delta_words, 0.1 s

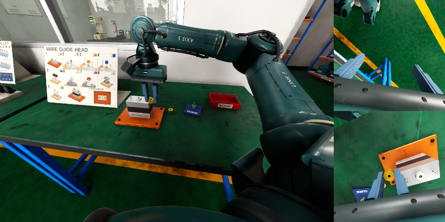R -59 217 364, 0 100 0, -96 0 27, 23. L -452 104 -61, 0 100 0, -88 0 -47, 110. Base. Head -28 37. Camera 345, 0 60 80, 100 0 0

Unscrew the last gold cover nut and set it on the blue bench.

R right 13 down 5 near 20 cw 29 close 23 L right 0 B500500500
